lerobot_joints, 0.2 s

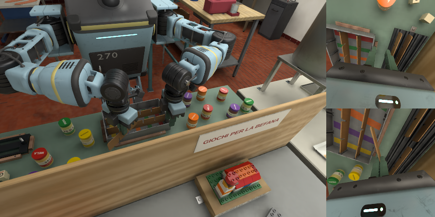R joints 119 21 -93 91 -86 88 -57, 512 -68 109, 1 0 -100, 80 60 0, 1. L joints 115 29 -90 95 92 -90 -25, 514 117 103, -1 -1 -100, 100 -1 -1, 26. Torso joints 433. Base. Camera 917 -95 631, -64 28 -72, 35 94 6
{"right_j1.pos": 118.7, "right_j2.pos": 21.3, "right_j3.pos": -93.4, "right_j4.pos": 91.0, "right_j5.pos": -85.7, "right_j6.pos": 88.3, "right_j7.pos": -57.3, "right_grip.pos": 1, "left_j1.pos": 115.5, "left_j2.pos": 28.9, "left_j3.pos": -90.0, "left_j4.pos": 94.7, "left_j5.pos": 92.2, "left_j6.pos": -90.3, "left_j7.pos": -24.5, "left_grip.pos": 23, "t1.pos": 432.9, "forward.pos": 0.0, "left.pos": 0.0, "turn_left.pos": 0.0}

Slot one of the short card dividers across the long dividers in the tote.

{"right_j1.pos": 119.7, "right_j2.pos": 21.3, "right_j3.pos": -93.7, "right_j4.pos": 94.5, "right_j5.pos": -84.9, "right_j6.pos": 88.0, "right_j7.pos": -63.4, "right_grip.pos": 0, "left_j1.pos": 115.0, "left_j2.pos": 22.7, "left_j3.pos": -89.8, "left_j4.pos": 82.9, "left_j5.pos": 91.1, "left_j6.pos": -90.1, "left_j7.pos": -30.0, "left_grip.pos": 23, "t1.pos": 433.0, "forward.pos": 0.0, "left.pos": 0.1, "turn_left.pos": 0.0}
